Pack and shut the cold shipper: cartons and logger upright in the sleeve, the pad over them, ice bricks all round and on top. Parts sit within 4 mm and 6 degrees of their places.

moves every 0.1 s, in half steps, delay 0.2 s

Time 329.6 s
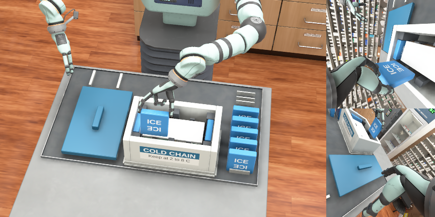C549 R410839594500600500529500404081t513484601i517593603m503595603e379790686 L493830527496580441597489479048t515492606i516471561m503393601e571801595

hold
hold
L505496506
hold
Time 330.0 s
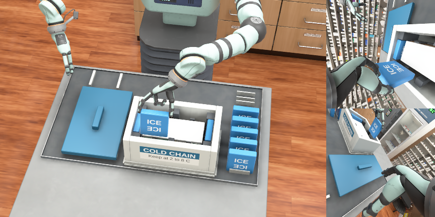C549 R410839594500600500529500404081t513484601i517593603m503595603e379790686 L493830527496580441597489479048t515492606i516471561m503393601e571801595

hold
hold
hold
hold
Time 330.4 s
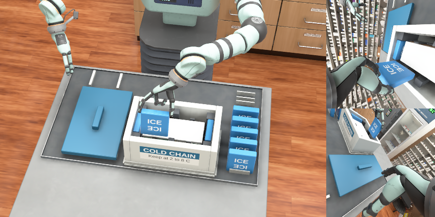C549 R410839594500600500529500404081t513484601i517593603m503595603e379790686 L494830528496580441597489479048t515492606i516471561m503393601e571801595

hold
L500498494496504498500
L496500487492506497500
L496500487493504498500
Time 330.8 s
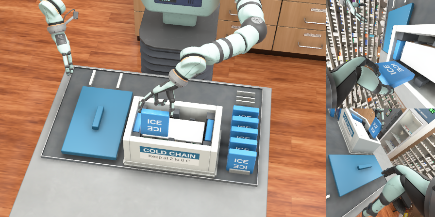C549 R410839594500600500529500404081t513484601i517593603m503595603e379790686 L494830528496580440597489479048t515492606i516471561m503393601e571801595

L499502490
L502510493
L502516496
L501520499
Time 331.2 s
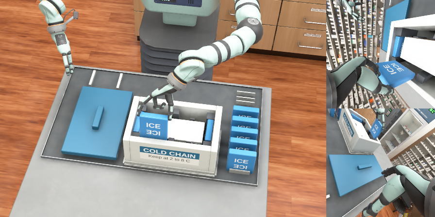C549 R410839594500600500529500404081t513484601i517593603m503595603e379790686 L492832524496578438596486477048t515492606i516471561m503393601e567803594

L503526500
L503540503503500500500
L503552503507500499500
L501558501507500499500
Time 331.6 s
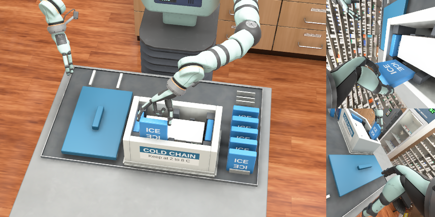C549 R410839594500600500529500404081t513484601i517593603m503595603e379790686 L492838523496578438596486477048t515492606i516471561m503393601e567807594

L503556500507500499500e480524502
L503540500510500499500
L503520500513500499500
L503510503
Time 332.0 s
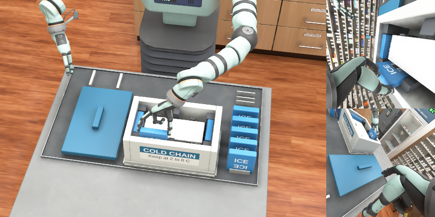C549 R410839594500600500529500404081t513484601i517593603m503595603e379790686 L492851523497582443596487476048t515492606i516471561m503393601e563812595

L501506504503500500500
L504502504
L504498504
hold
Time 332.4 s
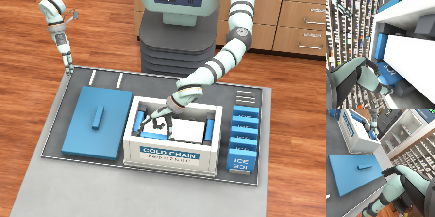C549 R410839594500600500529500404081t513484601i517593603m503595603e379790686 L492854523497585447596488475048t515492606i516471561m503393601e560813595

L503496503
hold
hold
Lt497503501m500494497
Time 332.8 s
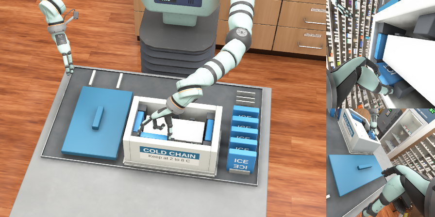C549 R410839594500600500529500404081t513484601i517593603m503595603e379790686 L492855523497585447596488475048t515492606i516471561m503393601e560813595

Lt497501501m500492496
Lt497500501m500490494
Lt498507499
L503498503t498509498m500499500
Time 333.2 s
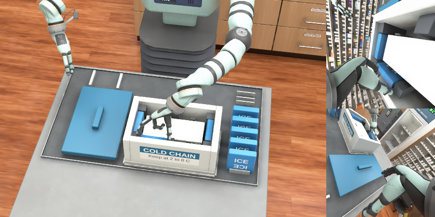C549 R410839594500600500529500404081t513484601i517593603m503595603e379790686 L492855523497585447596488475053t512494607i516471561m504385597e560813595

Lm500503502
Lt499506499
Lt498507498
Lt498508498m500501501
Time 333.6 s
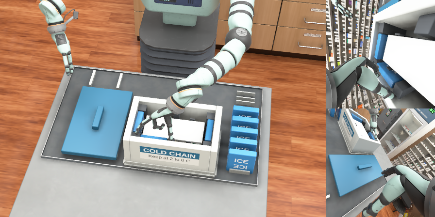C549 R410839594500600500529500404081t513484601i517593603m503595603e379790686 L492855523497585447596488475061t511502605i516471561m504385597e560813595

Lt498502499
Lt497502499
Lt496498499
L503494503t496496499
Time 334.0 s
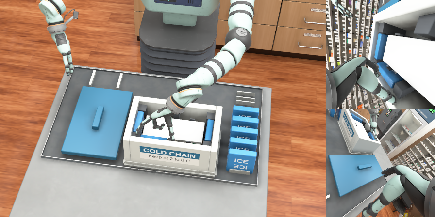C549 R410839594500600500529500404081t513484601i517593603m503595603e379790686 L492855523497585447596488475066t510507604i516471561m504386598e560813595

L506474503t496495500
L511454506t496495500
L539452519t500499501
L570460533500498500500t502501501
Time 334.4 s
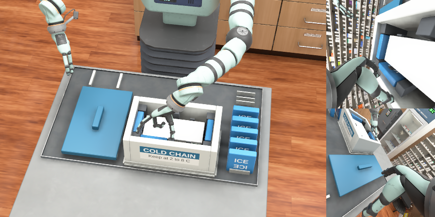C549 R410839594500600500529500404081t513484601i517593603m503595603e379790686 L493850523497585447596488475062t506503604i516471561m504386598e562811595

L593476543t503502501
L601492546503500500500e615494517
L602498548t501501500e609494526
L601500546503500500500e603498534
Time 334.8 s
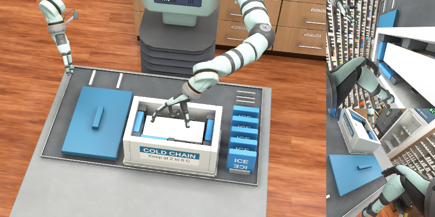C549 R410839594500600500529500404081t513484601i517593603m503595603e379790686 L510845531498585447596488476063t508505605i516471561m504386598e586809596

L601498546503498500500
L601498546
L601498546504500502500
L602498548
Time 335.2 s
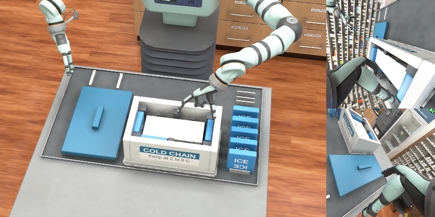C549 R410839594500600500529500404081t513484601i517593603m503595603e379790686 L532845541498585448597488477064t509505604i516471561m504386598e608808605

L602498548503500500500
L601500546503498500500
L600500545
L597504545e554474572
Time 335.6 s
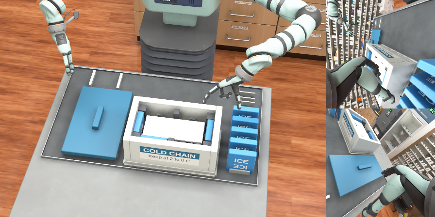C549 R410839594500600500529500404081t513484601i517593603m503595603e379790686 L551845550497586449597489477064t509505604i516471561m504386598e622806616

L584520540
L568538530503500500500
L540546518
L515540508
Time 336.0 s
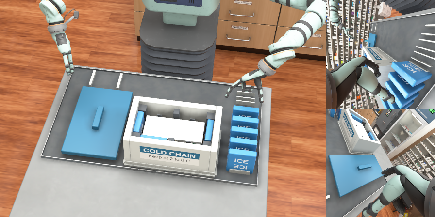C549 R410839594500600500529500404081t513484601i517593603m503595603e379790686 L572850559497586449597490478064t509505604i516471561m504386598e635802634

L504522504
hold
hold
hold
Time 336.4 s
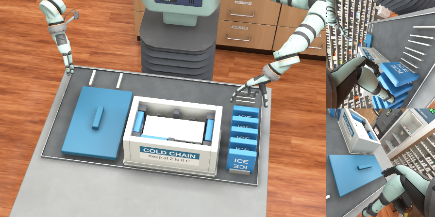C549 R410839594500600500529500404081t513484601i517593603m503595603e379790686 L574856560497587450597490478064t509505604i516471561m504386598e636803635

L501498501
hold
hold
hold
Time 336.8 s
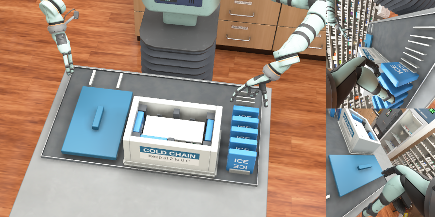C549 R410839594500600500529500404081t513484601i517593603m503595603e379790686 L574856560497587450597490478064t509505604i516471561m504386598e636803635

L500496503
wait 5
L499498501
hold
L499498501
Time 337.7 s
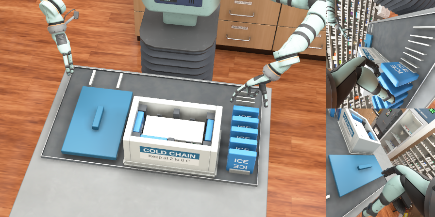C549 R410839594500600500529500404081t513484601i517593603m503595603e379790686 L574856560497587450597490478064t509505604i516471561m504386598e636804635

hold
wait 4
L503514503499498499500
L504530502
L504532502
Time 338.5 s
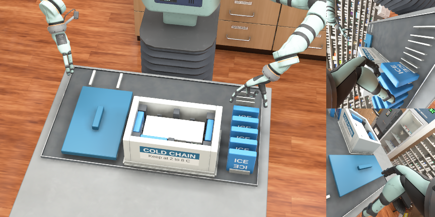C549 R410839594500600500529500404081t513484601i517593603m503595603e379790686 L574856560498586450597490478064t509505604i516471561m504386598e636804634

L504528502
L503516503
L500504503
Lm500501500
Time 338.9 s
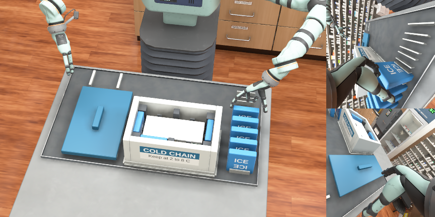C549 R410839594500600500529500404081t513484601i517593603m503595603e379790686 L574863560498586450597489479064t509505604i516471561m503386598e636807634

hold
hold
Lt501495500m500510505
Lt503486502
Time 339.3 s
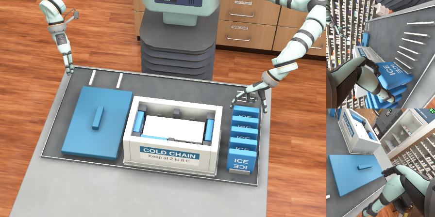C549 R410839594500600500529500404081t513484601i517593603m503595603e379790686 L574864560498586450597489479064t509505604i516471561m503387598e636807634

Lt503483502m499511505
Lt503484501m500511505
Lt502486500m500511504
Lt503483499
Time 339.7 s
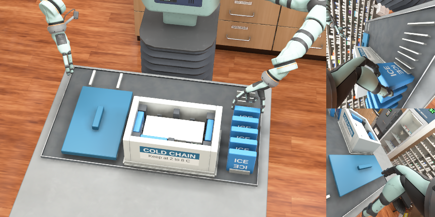C549 R410839594500600500529500404081t513484601i517593603m503595603e379790686 L574863560498586450597489478049t511494606i516471561m503393601e636807634

Lt503479498
Lt503479498
Lt503479497
L501498501t503479497
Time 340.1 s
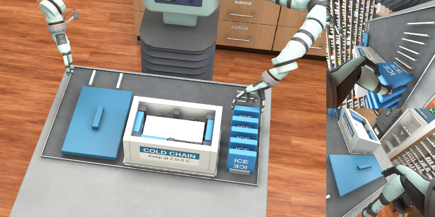C549 R410839594500600500529500404081t513484601i517593603m503595603e379790686 L574863560499586449597489479047t512491606i516471561m502392600e636807634

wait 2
L500486503
L500470503
L499444501
L499420501
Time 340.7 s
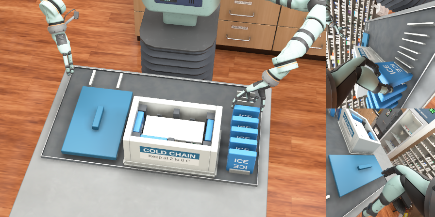C549 R410839594500600500529500404081t513484601i517593603m503595603e379790686 L575861560499586450597489478046t515489606i516471561m503390599e636806634

L497400503
L494394500
L485394489
L471404480499500501500e476482465
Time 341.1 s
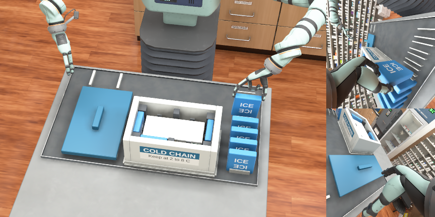C549 R410839594500600500529500404081t513484601i517593603m503595603e379790686 L574841560499586449597489479046t516489606i516471561m502390599e635799635

L452418468496500501500e468488453
L436436458496500501500e455494438
L423456451496500501500
L416474446493500501500
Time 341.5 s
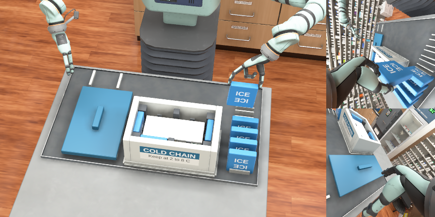C549 R410839594500600500529500404081t513484601i517593603m503595603e379790686 L564824552498586448597489479046t516489606i516471561m502390599e629796625

L414484443493500501500
L412490442493500504500
L411494443493500504500
L414498443493500501500
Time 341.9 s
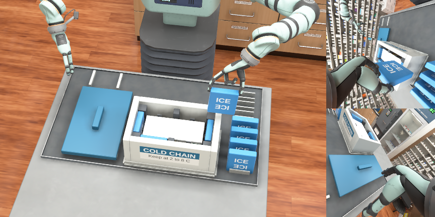C549 R410839594500600500529500404081t513484601i517593603m503595603e379790686 L545820539497584445597489479046t516489606i516471561m502390599e613798610

L421506448493500501500
L429518454491500502500
L447530465
L467538478
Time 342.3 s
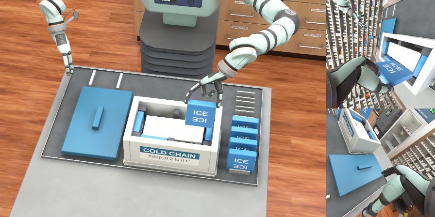C549 R410839594500600500529500404081t513484601i517593603m503595603e379790686 L527822527497581442597489479046t516489606i516471561m502390599e595800600

L486534491
L496522498
L501510501
L503502503499500501500
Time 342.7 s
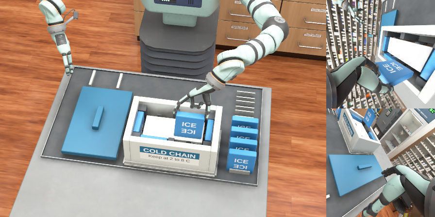C549 R410839594500600500529500404081t513484601i517593603m503595603e379790686 L522829523497581441597489479046t516489606i516471561m502390599e590804597

L503498503
hold
hold
hold
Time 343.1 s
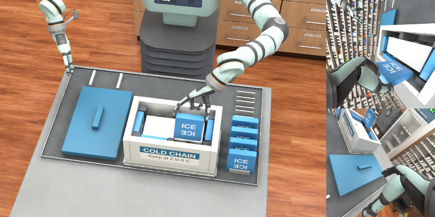C549 R410839594500600500529500404081t513484601i517593603m503595603e379790686 L522830523496580441597489479046t516489606i516471561m502390599e591805598

hold
L504496504
hold
hold
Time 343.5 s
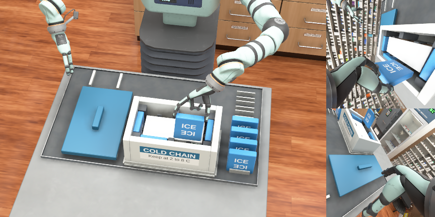C549 R410839594500600500529500404081t513484601i517593603m503595603e379790686 L522830523497580441597489479046t516489606i516471561m502390599e591805598

hold
hold
hold
hold
L500498494493504495500
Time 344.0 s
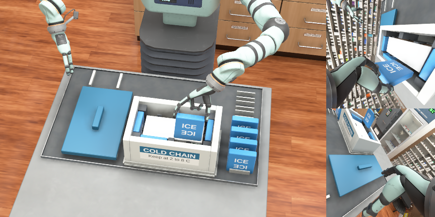C549 R410839594500600500529500404081t513484601i517593603m503595603e379790686 L522830523497580441597489479046t516489606i516471561m502390599e591805598

L499498487488508492500
L499498487490506495500
L499500490
L500508492
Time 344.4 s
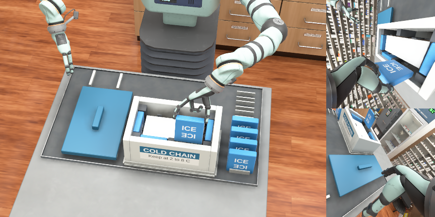C549 R410839594500600500529500404081t513484601i517593603m503595603e379790686 L522831521497577437596484476046t516489606i516471561m502390599e589805597

L502516493
L503522497
L501528501500500500500e496508498
L501540504503500500500
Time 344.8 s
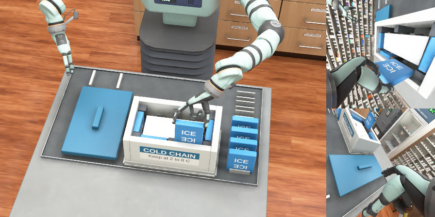C549 R410839594500600500529500404081t513484601i517593603m503595603e379790686 L522835518497577436596484476046t516489606i516471561m502390599e587807596

L503552503507500499500
L501558501507500499500
L501554501507500499500
L501540501511500498500
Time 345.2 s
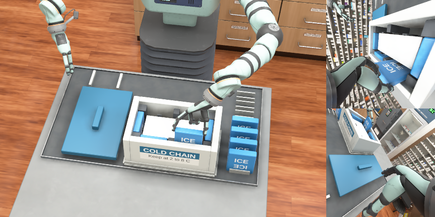C549 R410839594500600500529500404081t513484601i517593603m503595603e379790686 L521846518498579439596484475046t516489606i516471561m502390599e586812596

L503524500513500499500
L501514501508500500500
L501508504
L501502504
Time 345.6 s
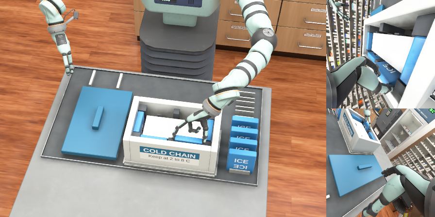C549 R410839594500600500529500404081t513484601i517593603m503595603e379790686 L521854518498584445595485474046t516489606i516471561m502390599e582814596

L503498503
hold
L503496503
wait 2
Lt496513499m500495498
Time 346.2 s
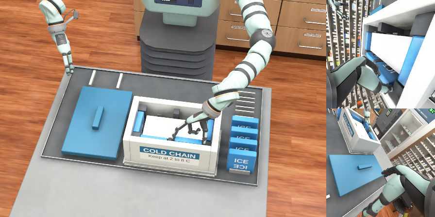C549 R410839594500600500529500404081t513484601i517593603m503595603e379790686 L521855518498584446595485474045t516489606i516471561m502390599e581815596

Lt495515499m500494497
Lt494518498m500493496
Lt496514497m500497498
L503498503t497511497m501501501
Lt498510496m501503502
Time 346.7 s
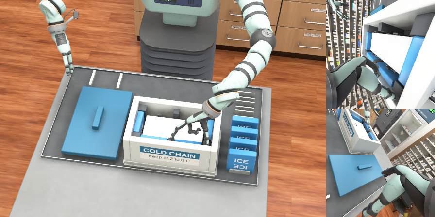C549 R410839594500600500529500404081t513484601i517593603m503595603e379790686 L521855518498584446595485474066t511506605i516471561m502384596e581815596

Lt499504499
Lt500499500
Lt500498500
Lt499499500
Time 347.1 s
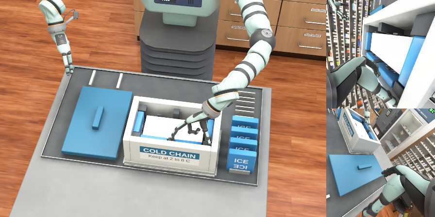C549 R410840594500600500529500404081t513484601i517593603m503595603e379790686 L521855518498584446595485474069t510510603i516471561m503386598e581815596

Lt499496501
Lt500496501
L501494501
L503476503t501495501
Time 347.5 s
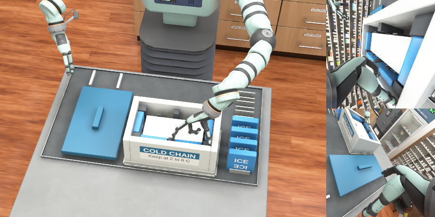C549 R410839594500600500529500404081t513484601i517593603m503595603e379790686 L521855518498584446595485474067t510508604i516471561m503386598e581815596

L508458506501500499500t501496501
L530452519507498499500t500499500
L555456534513498499500t499501500
L577472544516498499500
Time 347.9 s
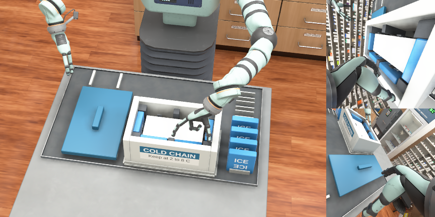C549 R410840594500600500529500404081t513484601i517593603m503595603e379790686 L524848519500585448596485475062t510503605i516471561m503386598e584812596

L587488548518498500500e571486522
L589496551521498500500t499500500
L589498551521498500500
L589498551520498498500
